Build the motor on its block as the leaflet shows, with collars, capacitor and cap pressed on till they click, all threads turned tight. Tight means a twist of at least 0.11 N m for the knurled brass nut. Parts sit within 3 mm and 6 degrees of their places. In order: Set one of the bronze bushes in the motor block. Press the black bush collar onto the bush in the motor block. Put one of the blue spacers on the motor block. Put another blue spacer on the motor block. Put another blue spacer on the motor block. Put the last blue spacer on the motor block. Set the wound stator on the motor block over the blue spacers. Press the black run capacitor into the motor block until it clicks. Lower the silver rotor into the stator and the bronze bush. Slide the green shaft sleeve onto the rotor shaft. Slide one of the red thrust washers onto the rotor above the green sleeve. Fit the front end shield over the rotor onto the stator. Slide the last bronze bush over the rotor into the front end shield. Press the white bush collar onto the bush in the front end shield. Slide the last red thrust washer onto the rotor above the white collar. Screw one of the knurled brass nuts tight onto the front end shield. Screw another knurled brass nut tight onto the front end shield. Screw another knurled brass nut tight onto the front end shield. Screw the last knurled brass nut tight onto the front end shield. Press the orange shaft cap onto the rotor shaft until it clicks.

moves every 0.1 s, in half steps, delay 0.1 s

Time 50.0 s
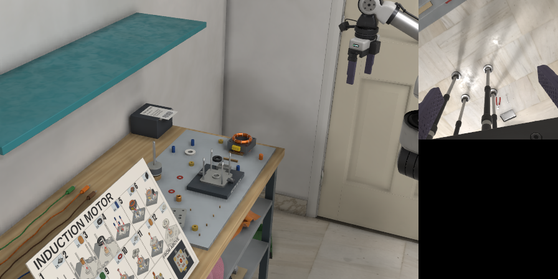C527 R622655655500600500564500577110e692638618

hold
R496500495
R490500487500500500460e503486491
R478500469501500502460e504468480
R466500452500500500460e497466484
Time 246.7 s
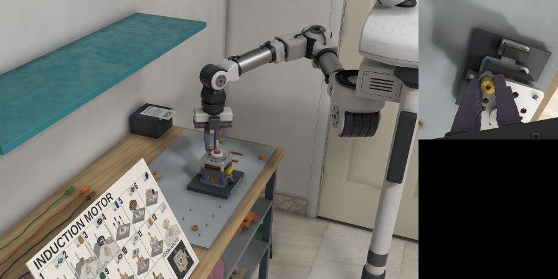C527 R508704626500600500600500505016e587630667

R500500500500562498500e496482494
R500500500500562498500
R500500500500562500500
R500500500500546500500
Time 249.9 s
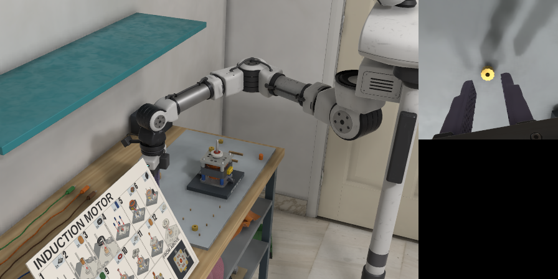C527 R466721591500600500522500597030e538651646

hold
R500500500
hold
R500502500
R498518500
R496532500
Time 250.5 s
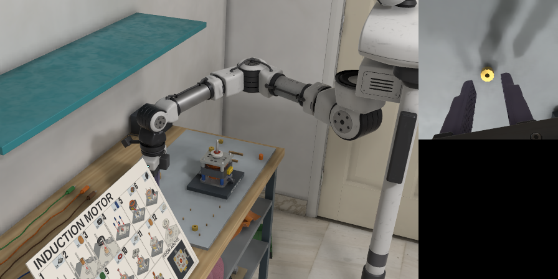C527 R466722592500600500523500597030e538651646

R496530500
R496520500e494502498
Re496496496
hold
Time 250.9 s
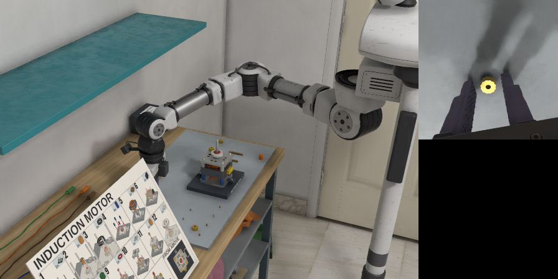C527 R466727592500600500523500597030e537653645

hold
R500500500500500500478
hold
hold
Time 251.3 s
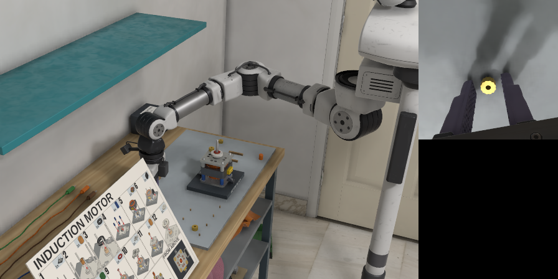C527 R466727592500600500523500597027e537653645

hold
hold
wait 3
R500488500
R502476500500498500500
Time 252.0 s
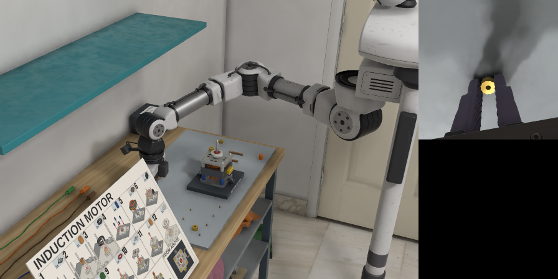C527 R466726591500600500523500597016e537653645

R508468502500490500500
R520462504500480500500
R536456510500462500500
R552454514502444500500e536470530
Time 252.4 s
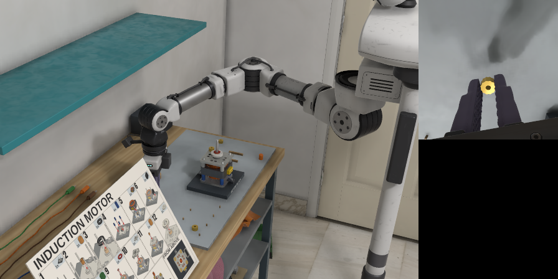C527 R471717593500600500502500600016e540649648

R566454518502430500500e550466538
R576454518500420500500e556474540
R580456520500416498500e560482540
R580456522500414498500e564478538
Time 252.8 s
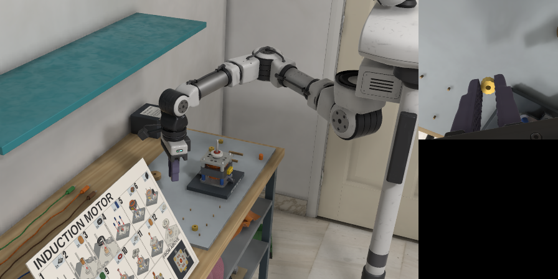C527 R485708596500600500453500588016e552643657

R580460520500414500500
R580464520500416500500
R580474520502416500500e566498530
R578484520502416500500e568500528
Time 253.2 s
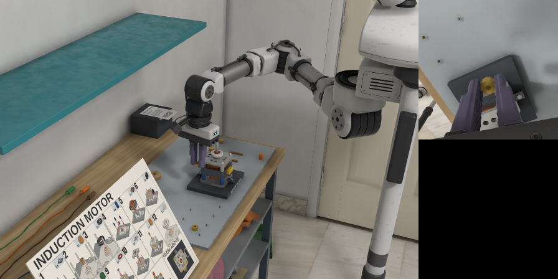C527 R502701600499600500410499544016e567641664

R570490518500424498500e562506524
R560494514500434498500e552510518
R544498510500452498500e538508512
R528500506500470500500
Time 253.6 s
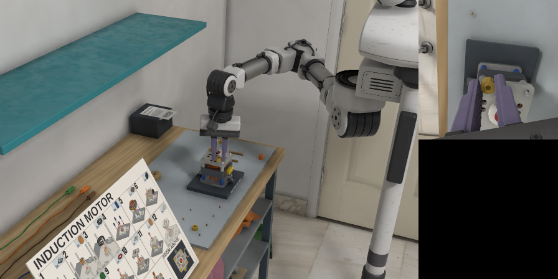C527 R515699604500600500400500497016e578643668

R512502502500486500500
R502504502
R500504500
hold
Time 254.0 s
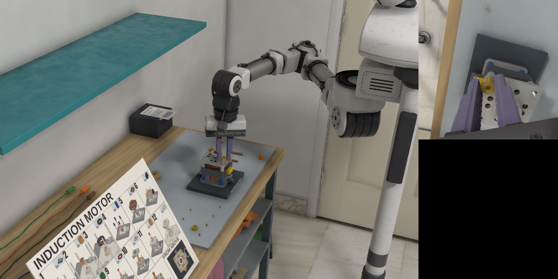C527 R516700604500600500400500491016e580644668

hold
hold
R496502510
R494504518
R496508514
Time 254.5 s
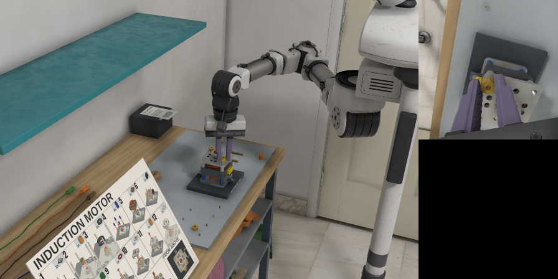C527 R516700606500600500400500491016e581644669

R498512504
R500514500
R500512500
hold
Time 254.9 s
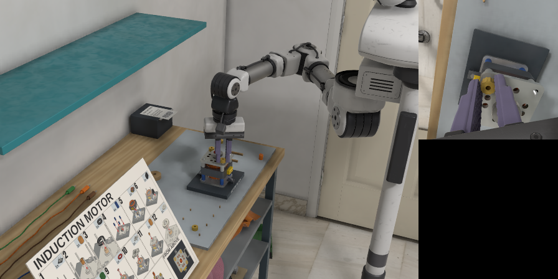C527 R516703606500600500400500491016e581646669

hold
R500504500500546500500e502492500
R498504500500592500500
R498504500500612500500e500482498
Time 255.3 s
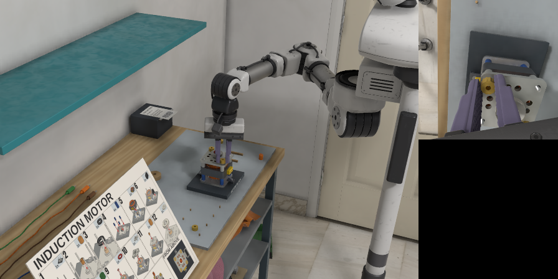C527 R516703606500600500403500523016e581644669

R500504500500614500500
R500504500498614500500e502480496
R500504500498614498500
R500504500498614498500
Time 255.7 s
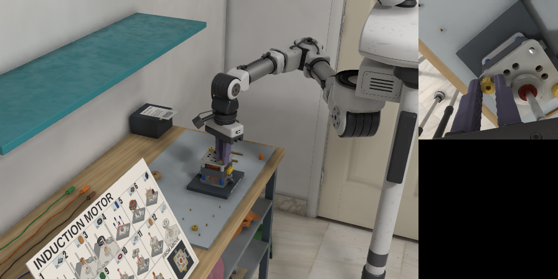C527 R516703606500600500450500587016e581640668

R500504500500614498500e498480496
R500504500500614500500
R500504500498614500500e502476494
R500504500498614500500
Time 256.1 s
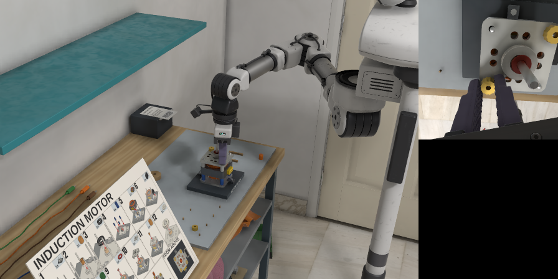C527 R516703607500600500530500595016e582636668

R500504498498614498500
R500504498498614498500e500476494
R500504498498614500500
R500504498500614500500
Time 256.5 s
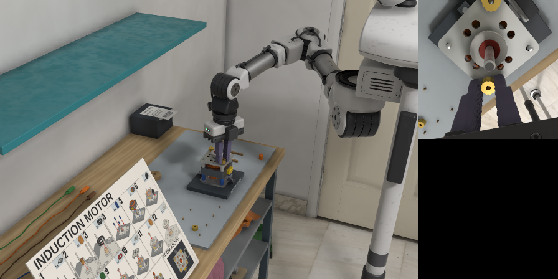C527 R516703607500600500590500543016e582631667

R500504498500614498500e500474494
R500504498498614500500
R500504498498606500500e500472490
R500500498500568500500
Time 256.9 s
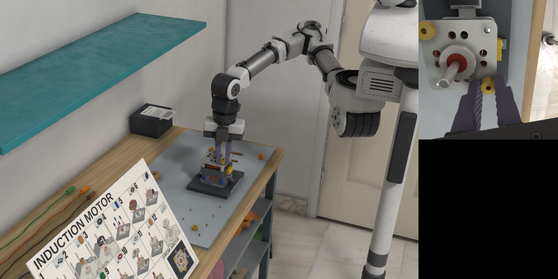C527 R516703607500600500593500464016e582625665

R500498498500526500500
R500496498
hold
hold
R500500500
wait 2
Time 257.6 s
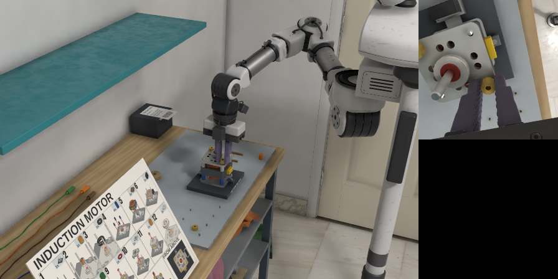C527 R516703607500600500589500454016e582624664

hold
R500500500500500500510
R500500500500500500505
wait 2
R500500498500482500500
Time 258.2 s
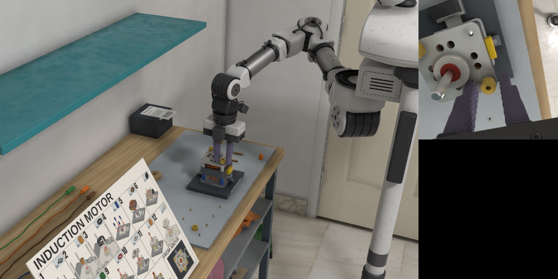C527 R516703607500600500589501454021e582624664

R500500498500438500500
R500500498500398500500e498528508
R500500498500382500500
R500500500500380500500e498528508
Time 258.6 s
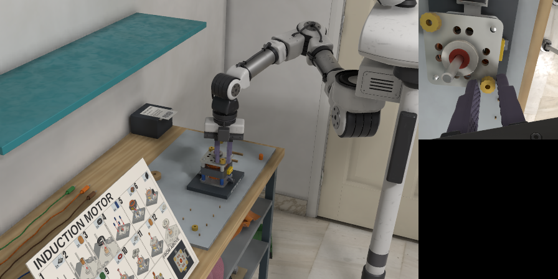C527 R516703606500600500599500515021e582629666

R500500500500380500500
R498500500500380500500e498524506
R500502500500378500500
R500500500500378502500e500522504
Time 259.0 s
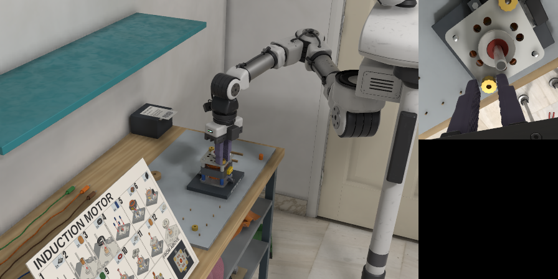C527 R516703606500600500551500586021e581635667

R500500500500380502500
R500500500502380502500
R500500500502378500500e494520502
R500500500502378500500
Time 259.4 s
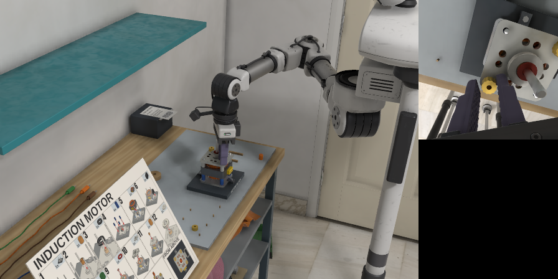C527 R516703606500600500465500594021e581640668

R500500500500380500500e498518502
R500500500500380500500
R500500500500380502500e498516500
R500500500500378502500
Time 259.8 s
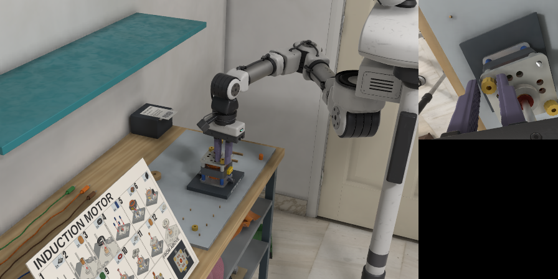C527 R516703606500600500403500522021e581644669

R500500500502378502500e500514502
R500500500502380500500
R500500500502380500500e498516502
R500500500500380500500e500516502
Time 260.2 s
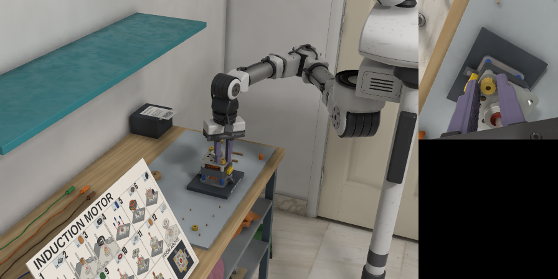C527 R516703606500600500415500448021e580648669

R500500500500378500500
R500500500500378502500e498512498
R500500500500380502500
R500500500500380500500e498512500
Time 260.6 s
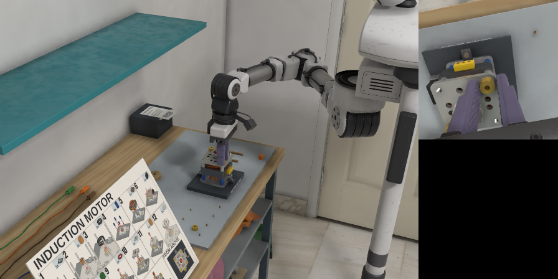C527 R516703606500600500487500401021e580651669

R500500502500378500500
R498500502500396502488e498508498
R500500500500444502500
R500500500502482500500
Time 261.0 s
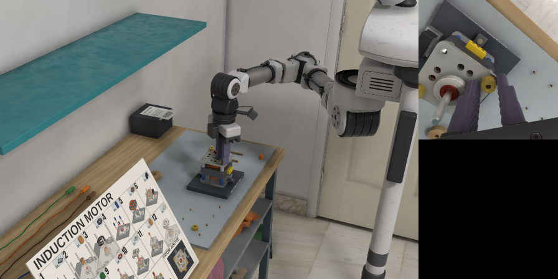C527 R516703606500600500553500415021e580653669

R500502500
R500500500500500500500
hold
R500500500500520500500
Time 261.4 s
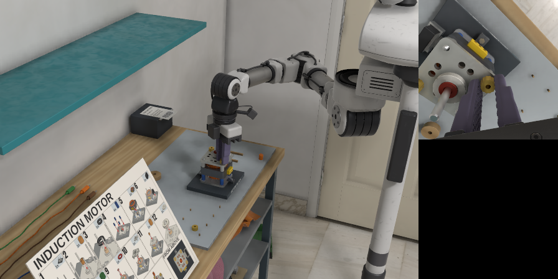C527 R516703606500600500554500416016e580653669

R500500500500564500500
R500500500498604500500
R500500500498620498500e502484500
R500502500498622498500
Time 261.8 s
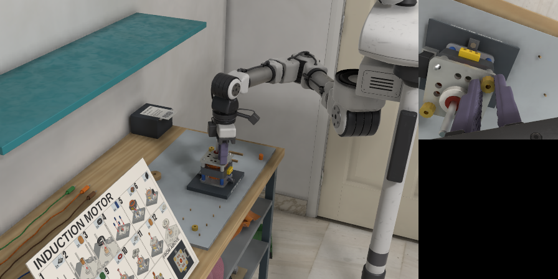C527 R516703606500600500493500400016e580652669

R500500500500622498500e504480502
R500500500500622500500
R500502500500622500500e500484498
R500502498500622500500
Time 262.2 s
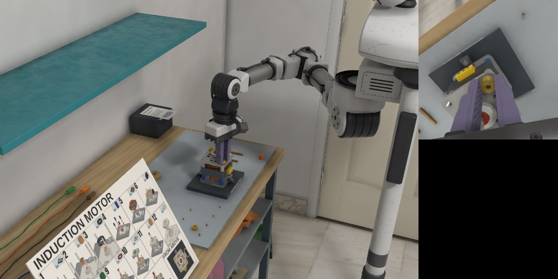C527 R516703607500600500418500443016e581648669

R500502498498622498500e500482498
R500502498498622498500
R500502498498622500500
R500502498500622500500e500482498
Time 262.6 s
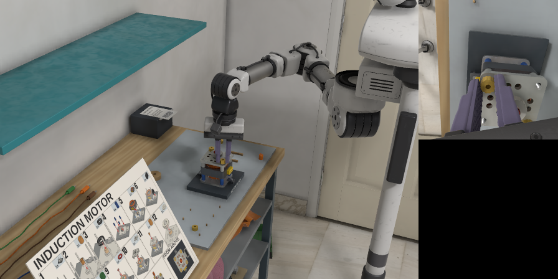C527 R516703607500600500404500529016e581645669

R498502498498620498500
R498502498498620500500e502480498
R498502498498622500500
R498502498500622500500e502476498
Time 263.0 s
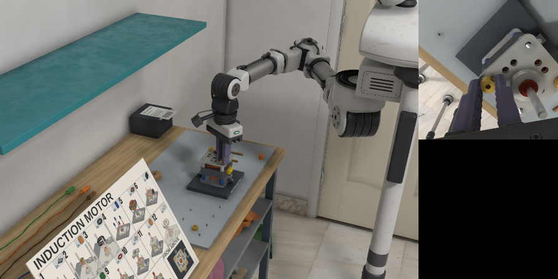C527 R516703606500600500472500596016e581640668

R498502500500622500500
R498502500498622500500e504476496
R498502500498622500500
R498502500500622500500
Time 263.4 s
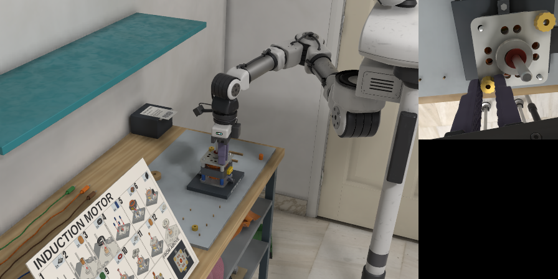C527 R516703606500600500548500588016e582635668

R498502500500622500500e500474494
R498502500498622500500
R498502500498624500500e502470492
R500502500500622500500
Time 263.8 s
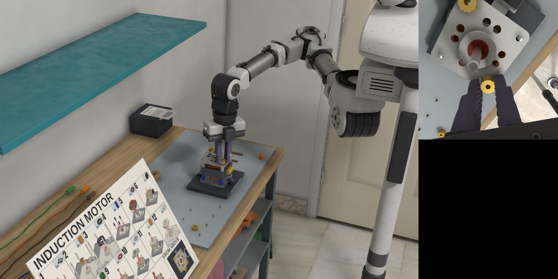C527 R516703606500600500599500517016e582630666

R500502500500622498500
R500502500500604498510e500474492
R500502500500558500504
R500502500500518500500
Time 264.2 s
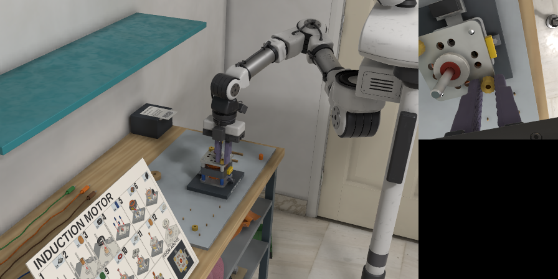C527 R516703606500600500587500450016e582624665

hold
hold
hold
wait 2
R500500500500450500500
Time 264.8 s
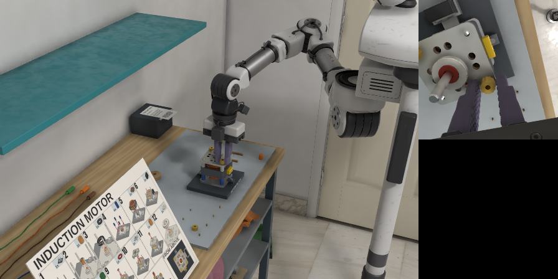C527 R516703606500600500586500450020e582625665

R500500500500402500500e498524508
R500500500500382502500
R500498498500380502500e500526508
R500500500500378500500
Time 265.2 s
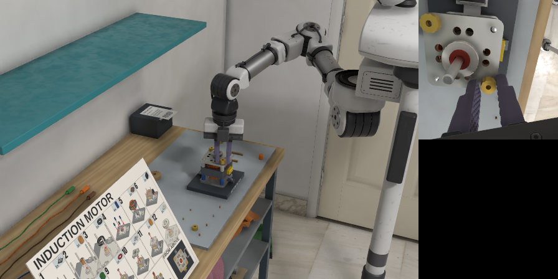C527 R516703606500600500599500514020e582630667

R500500500502378500500e498524506
R500500500500380502500
R500500500500380502500e500522504
R500500500502380500500
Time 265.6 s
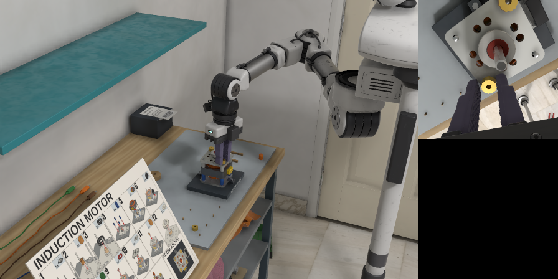C527 R516703606500600499551501586020e582636668

R500500500502378500500e494518502
R500500500500378500500
R500500500500380500500e502522506
R500500500500380502500
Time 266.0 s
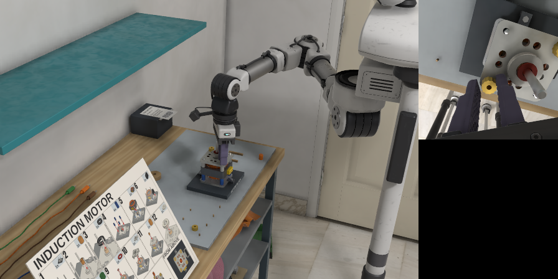C527 R516703606500600500456500590020e581641669

R500500500502380502500e496516500
R500500500502378500500
R500500500502378500500e498512502
R500500500500380500500
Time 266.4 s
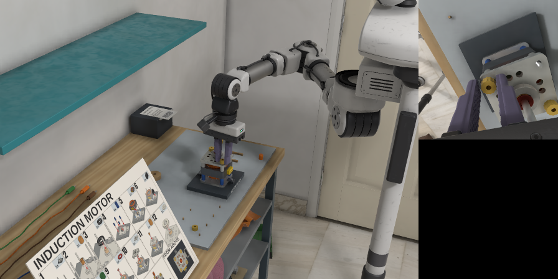C527 R516703606500600500402500522020e581645669

R500500500500380500500e500514502
R500500500500380502500
R500500500500378502500e502514502
R500500500502378500500
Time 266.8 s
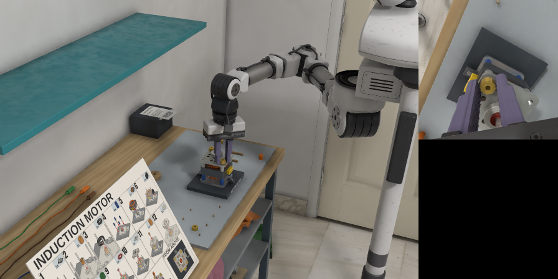C527 R516703606500600500415500448020e581648669

R500500500502380500500
R500502500500380500500e498516500
R500500500500380502500
R500500500500380502500e498508498
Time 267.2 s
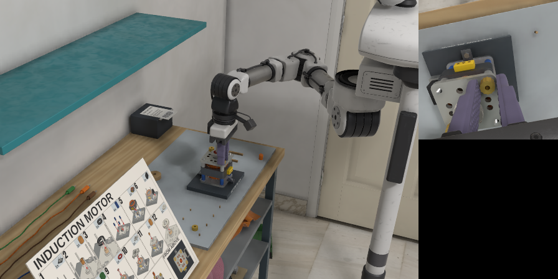C527 R516703606500600500486500401020e580652669

R498500502500386500489
R498500502500428500500
R500500500500472500500
hold
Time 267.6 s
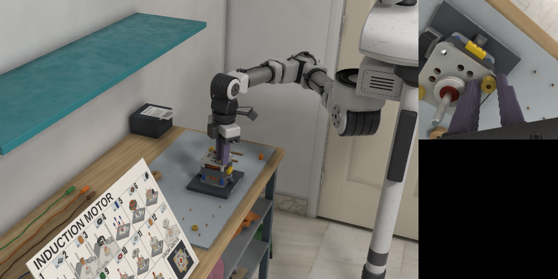C527 R516703606500600500549500413020e580653669

hold
hold
R500500500500510500500
R500500500500550500500e502490500
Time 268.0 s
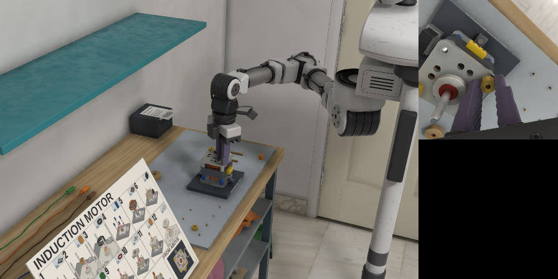C527 R516703606500600500548500412016e580653669

R500500500500594500500
R500500500500616500500
R500500500500620500500e504484502
R500500500500620498500
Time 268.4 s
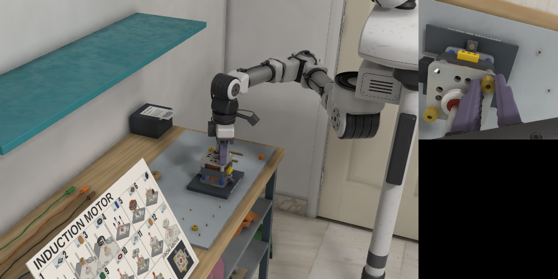C527 R516703606500600500484500401016e580651669

R500500500498620498500e502484500
R500500500498620500500
R500500498500622500500e502482500
R500500498500622500500
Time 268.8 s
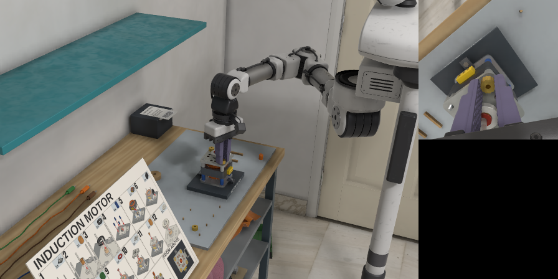C527 R516703607500600500409500460016e581647669

R500500498498620500500e502484498
R500500498498620500500
R500500498498620500500e502482498
R498500498498622498500
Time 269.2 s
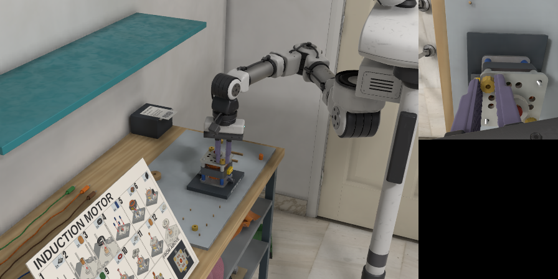C527 R516703607500600500406500535016e581644669

R498500498498622498500e500480498
R498500498498620500500
R498500498500620500500
R498500498500622500500e498480496
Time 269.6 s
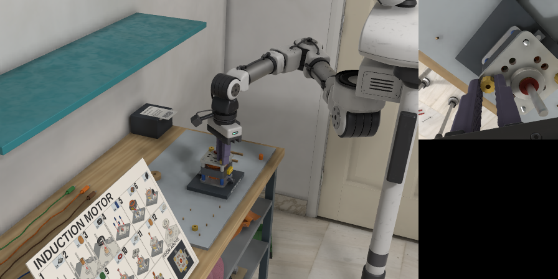C527 R516703606500600500467500595016e581640668

R498500500500622500500e502472496
R498500500498620500500
R498502500498620500500e502476494
R498502500500620500500
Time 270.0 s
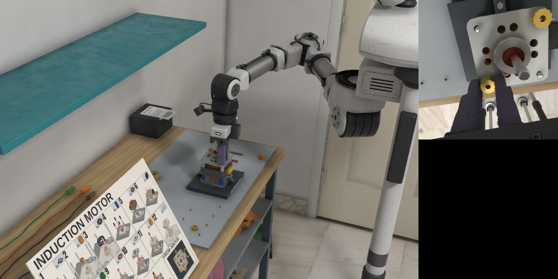C527 R516703606501600500553500585016e582635667

R498502500500622500500
R498502500500622500500e502474494
R498502500500620500500
R500502500500620500500e502470492
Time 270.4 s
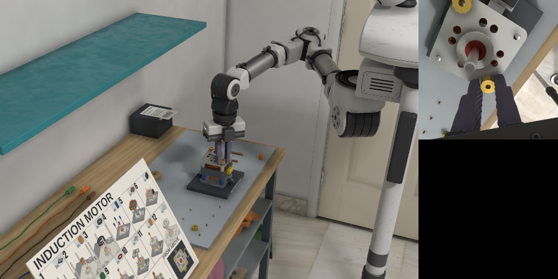C527 R516703606500600500599500513016e582630666

R500502500500614500510
R500502500500572500505
R500502500500526500500
hold
